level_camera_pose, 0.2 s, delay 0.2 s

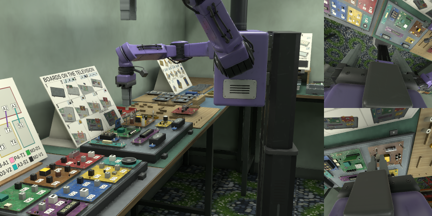R -147 344 1708, 0 100 1, 33 -1 94, 13. L -107 -12 1341, 0 100 0, 13 0 99, 94. Base. Camera 1275, 0 21 98, 100 -1 0
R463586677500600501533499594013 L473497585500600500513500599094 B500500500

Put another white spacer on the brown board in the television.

R463587676500600500533500594000
